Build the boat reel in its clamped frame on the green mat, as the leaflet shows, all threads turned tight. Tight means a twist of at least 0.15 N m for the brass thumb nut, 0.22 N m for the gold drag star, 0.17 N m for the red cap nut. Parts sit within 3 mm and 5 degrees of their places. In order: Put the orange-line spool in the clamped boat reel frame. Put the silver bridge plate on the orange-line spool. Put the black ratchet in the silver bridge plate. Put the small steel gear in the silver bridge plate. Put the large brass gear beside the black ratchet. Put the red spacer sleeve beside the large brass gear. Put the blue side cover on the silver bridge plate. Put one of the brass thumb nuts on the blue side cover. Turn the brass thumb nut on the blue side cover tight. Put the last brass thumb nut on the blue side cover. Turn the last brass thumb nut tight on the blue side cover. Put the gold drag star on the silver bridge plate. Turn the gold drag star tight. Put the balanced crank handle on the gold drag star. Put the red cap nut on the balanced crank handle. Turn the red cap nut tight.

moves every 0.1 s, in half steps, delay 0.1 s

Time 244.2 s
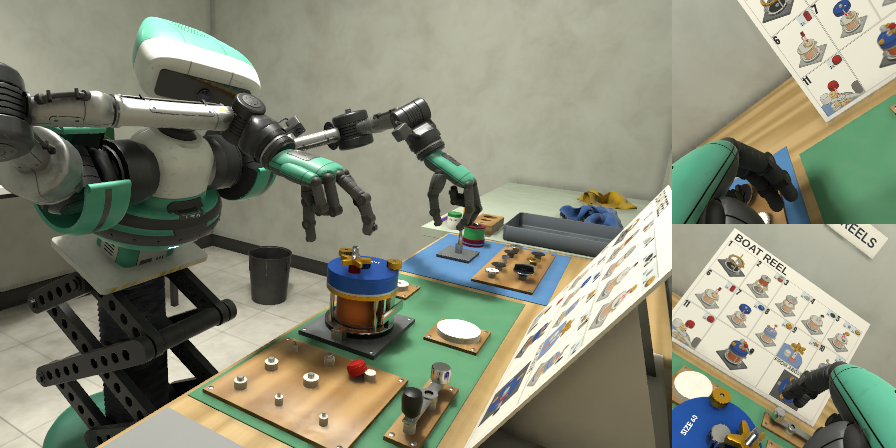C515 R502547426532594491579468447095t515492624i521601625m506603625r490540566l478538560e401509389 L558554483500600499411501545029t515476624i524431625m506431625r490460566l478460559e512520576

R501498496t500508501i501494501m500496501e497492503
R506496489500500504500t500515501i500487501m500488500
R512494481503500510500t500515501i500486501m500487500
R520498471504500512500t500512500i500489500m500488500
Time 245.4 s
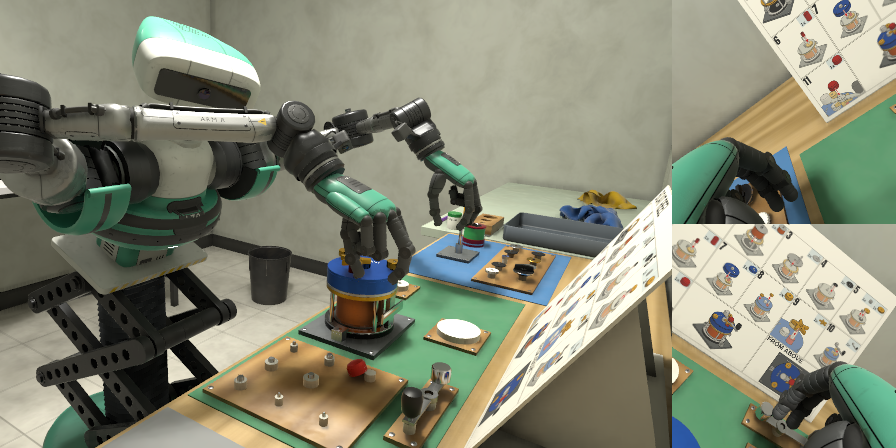C515 R516556403515599496582485445043t515519625i523576626m506576625r490540566l479539559e408513389 L558554483501600499411501545029t515476624i524431625m506431625r490460566l478460559e512520576

R538532440503500510500t500501500i500498500m500499500r500500499
R538532440503500510500t500501500i500499500m501500500r500501500
R537534441502502507500t500505499i500497499m500497500r500500499e538512512
R535538447502502507500t500502500i500499500m500498500r500500501
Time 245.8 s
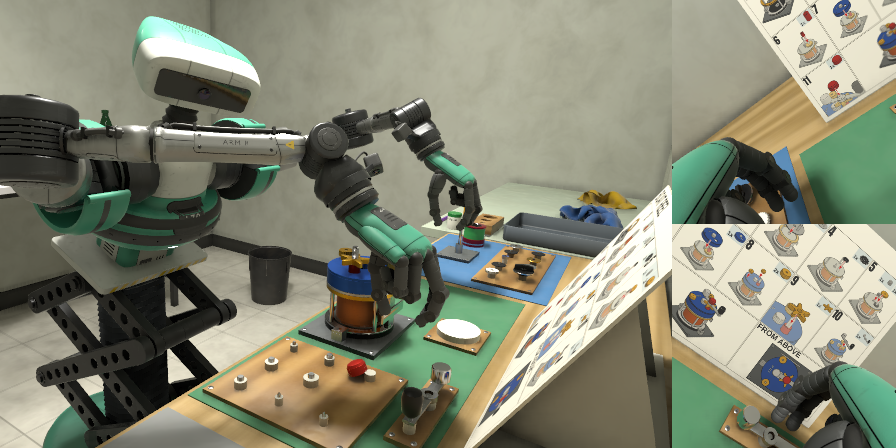C515 R524564390508600499583493445038t515520625i523572626m506574625r490540566l479539559e416518390 L558554483501600499411501545029t515476624i524431625m506431625r490460566l478460559e512520576

R530538456503500510500
R521538467503500510500
R514534480
R505528491499500502500
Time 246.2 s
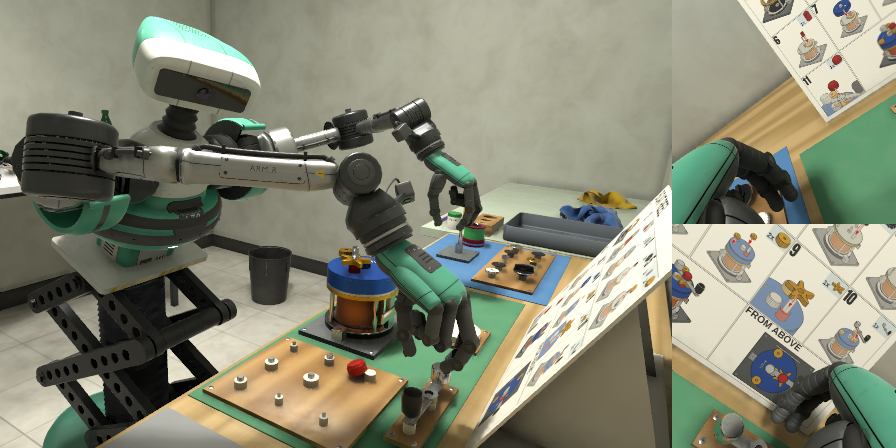C515 R530572380501600502583500445034t515523624i523571626m506572625r490540566l479539559e424522393 L558554483501600499411501545029t515476624i524431625m506431625r490460566l478460559e512520576

R501518498
R499508502
R499502502
hold
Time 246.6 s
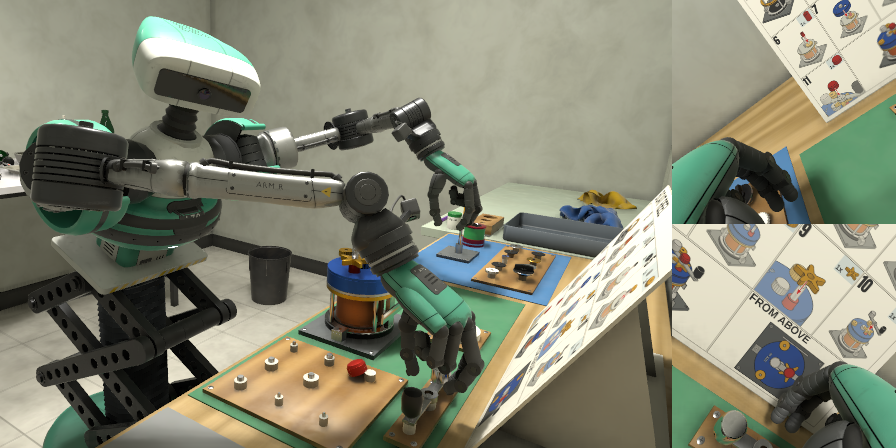C515 R531577379500600501583501445034t515522625i523571626m506572625r490540566l479539559e426524393 L558554483501600499411501545029t515476624i524431625m506431625r490460566l478460559e512520576

hold
R498512499501496498500
R496524500501492498500
R496528500500494500500
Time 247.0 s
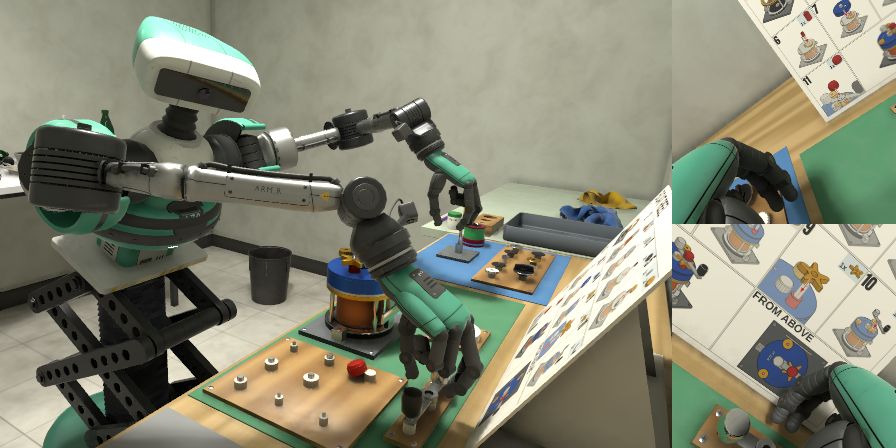C515 R531579379500600502584501446034t515522625i523571626m506572625r490540566l479539559e425525393 L558554483500600499411501545029t515476624i524431625m506431625r490460566l478460559e512520576

R500524500
R500514500
hold
hold
